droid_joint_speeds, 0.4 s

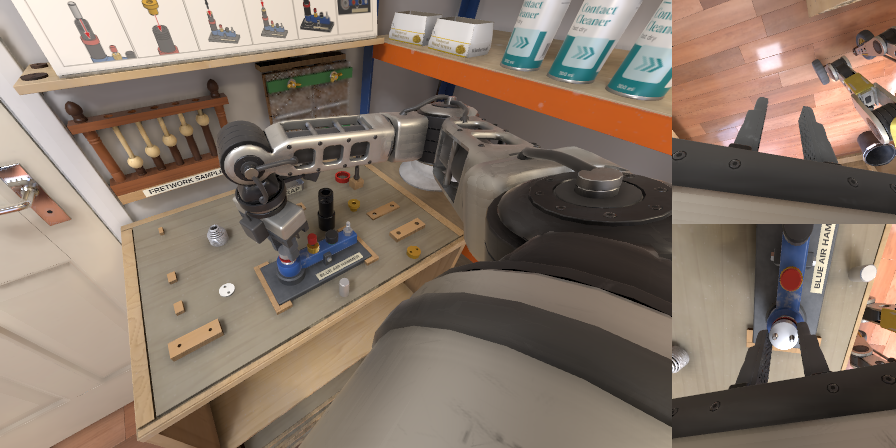R joints 70 56 -75 121 -105 102 150, 373 -241 103, 1 -15 -99, -100 -5 0, 29. L joints 124 80 -105 128 107 -101 4, 310 309 239, 0 0 -100, -71 -70 0, 35. Torso joints 475. Base. Head -49 44. Camera 94 -62 472, 47 -54 -69, -75 -66 0

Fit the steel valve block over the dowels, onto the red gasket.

[-0.02, 0.00, -0.01, 0.00, -0.03, -0.02, -0.03, 0.81, 0.00, 0.00, 0.00, 0.00, 0.00, 0.00, 0.00, 0.68, 0.000, 0.000, 0.000, 0.000, 0.00, 0.00]
